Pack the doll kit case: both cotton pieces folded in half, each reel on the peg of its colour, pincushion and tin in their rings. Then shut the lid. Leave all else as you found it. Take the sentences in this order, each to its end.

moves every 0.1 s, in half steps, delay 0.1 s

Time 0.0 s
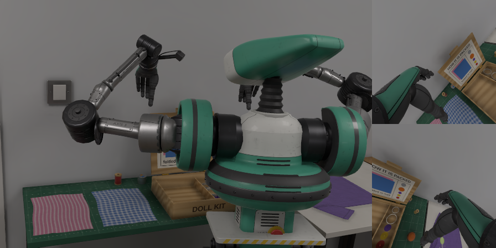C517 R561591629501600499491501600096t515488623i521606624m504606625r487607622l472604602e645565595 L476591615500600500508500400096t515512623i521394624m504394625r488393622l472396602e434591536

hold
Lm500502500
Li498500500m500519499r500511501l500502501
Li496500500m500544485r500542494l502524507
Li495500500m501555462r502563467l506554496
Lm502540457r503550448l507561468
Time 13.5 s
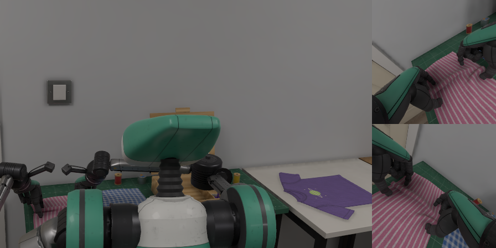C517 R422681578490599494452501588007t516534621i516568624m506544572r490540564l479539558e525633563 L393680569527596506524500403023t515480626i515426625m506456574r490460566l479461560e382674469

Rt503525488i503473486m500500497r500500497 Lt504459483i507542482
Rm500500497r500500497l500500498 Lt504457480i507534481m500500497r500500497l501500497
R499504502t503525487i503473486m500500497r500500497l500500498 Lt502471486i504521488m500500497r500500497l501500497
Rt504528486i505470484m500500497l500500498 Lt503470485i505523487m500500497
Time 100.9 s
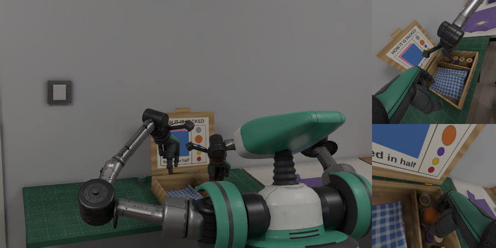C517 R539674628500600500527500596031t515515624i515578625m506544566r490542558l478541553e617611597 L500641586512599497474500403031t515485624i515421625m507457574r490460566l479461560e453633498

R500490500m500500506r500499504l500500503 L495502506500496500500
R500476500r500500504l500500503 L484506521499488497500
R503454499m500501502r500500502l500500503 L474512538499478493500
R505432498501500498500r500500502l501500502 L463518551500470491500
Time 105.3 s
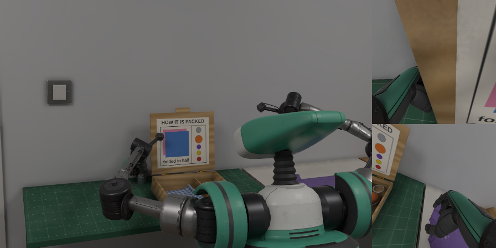C517 R591631629500600500496500600031t515515624i515578625m506543574r490540566l478539560e672608583 L470677644530591528569500428023t515479624i515427625m507457574r490460566l479461560e461644527

Li500505500
Lt500496500i500505500
Lt500498499i500503499
Lt500492498i501508498m500500498r500500498l500500498
Lt501487497i502513497m500500497r500500497
L500496500t501486497i502513497m500500497r500500497l500500497
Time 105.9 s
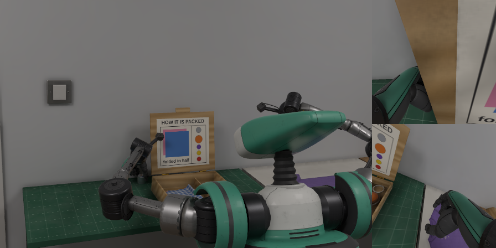C517 R591631629500600500496500600031t515515624i515578625m506543574r490540566l478539560e672608583 L470677644530591528569500428019t515477624i515430625m507457574r490460566l479460559e461644527

L497486497t501486497i501513497m500500497r500500497
L493470490500498500500i501513497m500500497r500500497l501499498
L493450472499494502500m500500497r500500497l501499498
L499436453499490502500m500500497r500500497l501499498
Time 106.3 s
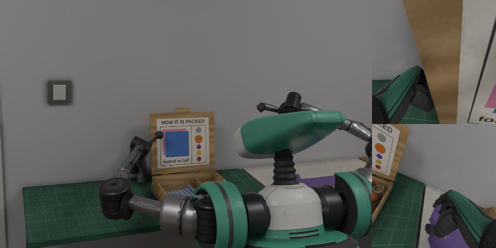C517 R591631629500600500496500600031t515515624i515578625m506543574r490540566l478539560e672608583 L469674643529591528570500429018t515476624i515431625m507457569r490460561l479460556e460642526

L516438431499482502500m500500497l500500498
L537450416497474503500m500500497r500499497l500500498e480476453
L558456421497470503500e488476473
L578462437497468503500m500499498r500499498l500499498e501480503
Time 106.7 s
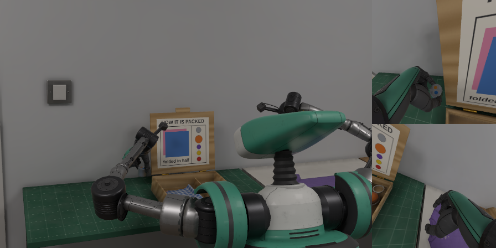C517 R591631628500600500496500600031t515515624i515578625m506543574r490540566l478539560e672608583 L473662628523592532580501440018t515476624i515431625m507457565r490459558l479459553e456638517

L594470468497468501500e517482541
L605478497498472499500e532482574
L609488521498476499500m500499498r499499499e546486592
L609496535498478499500e559488597
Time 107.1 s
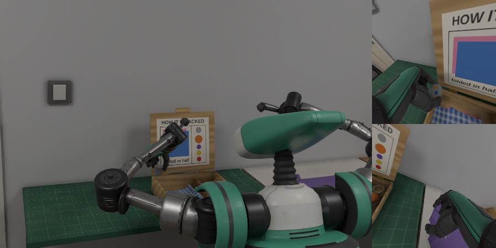C517 R591631628500600500496500600031t515515624i515578625m506543574r490540566l478539560e672608583 L493656623515592535591501459018t515476624i515431625m507456564r490459557l478459552e462634530

R500498500 L606496542501480498500e570486596
L604498541503482499500e578488589
L603496543503482499500e584486580
L603496543503482499500e591466570
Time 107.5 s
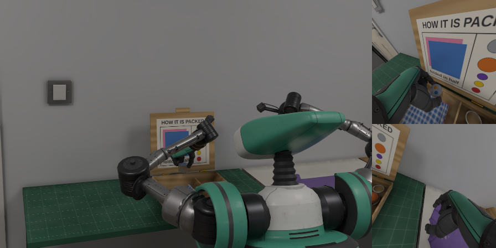C517 R591631629500600500496500600031t515515624i515578625m506543574r490540566l478539560e672608583 L515655632511592538596500473018t515476624i515431625m507455562r490458556l478458552e478631549

L595502537501482498500e589456556
L580502532503486499500e580456541
L552516522502490501500e554472522
L524528511e527494513
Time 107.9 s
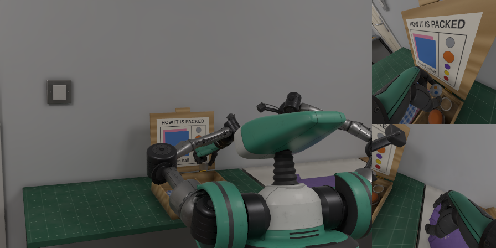C517 R591631629500600500496500600031t515515624i515578625m506543574r490540566l478539560e672608583 L532656639507592540599500483018t515476624i515431625m507455562r490458556l478458552e492624557

L505522503e504502502
L501510498
hold
hold
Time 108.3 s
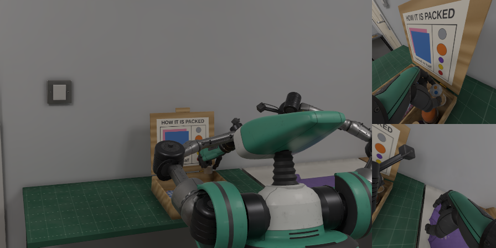C517 R591631629500600500496500600031t515515624i515578625m506543574r490540566l478539560e672608583 L535660640506591540599500485018t515476624i515431625m507455562r490458556l478458552e496623559

hold
hold
L499516502
L500536504503500499500
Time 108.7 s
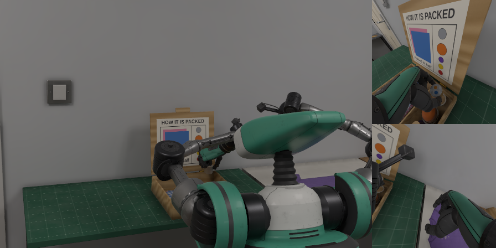C517 R591631629500600500496500600031t515515624i515578625m506543574r490540566l478539560e672608583 L535661640506591540599500485018t515476624i515431625m507455562r490458556l478458552e496624559

L501546503
L499546502
L498538499
L498528499
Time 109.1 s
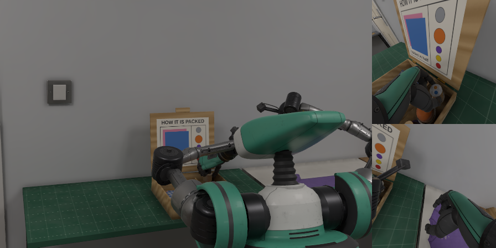C517 R591631629500600500496500600031t515515624i515578625m506543574r490540566l478539560e672608583 L535671641506591541599500485018t515476624i515431625m507455562r490458556l478458552e495629559

L501520498
L500516500
L500516500
L500516500e502500501
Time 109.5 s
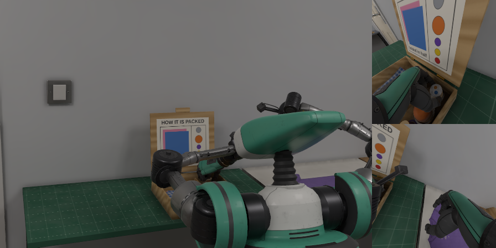C517 R591631629500600500496500600031t515515624i515578625m506543574r490540566l478539560e672608583 L535675641506591541599500485018t515476624i515431625m507455562r490458556l478458552e494631560

L501510498
hold
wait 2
Rt500503500i500497500 Lt500493499i501507499
Rt501508499i501492499m500500498r500500498l501500498 Lt499500500i500500501
